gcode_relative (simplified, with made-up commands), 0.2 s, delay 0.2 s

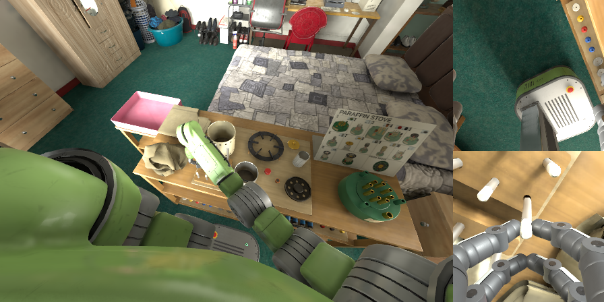R 424 251 111, 12 7 -99, -50 87 0, 6, tips 18 -12 146, 18 9 146, -18 4 146, -18 -8 146. L 83 528 59, 0 0 -100, 87 -50 0, 126, tips 18 74 147, 18 -74 147, -18 -74 147, -18 74 147. Base. Camera 99 21 782, 51 14 -85, 26 -97 0

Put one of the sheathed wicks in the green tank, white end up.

T1 G91 G1 X2.4 Y-15.5 Z36.7 A0.0 B0.0 C0.0 S0.0
T1 M100 (thumb) 0.0 2.4 -0.6
T1 M100 (index) 0.0 -3.5 -1.5
T1 M100 (middle) 0.0 -3.2 -1.6
T1 M100 (ring) 0.0 3.1 -1.8
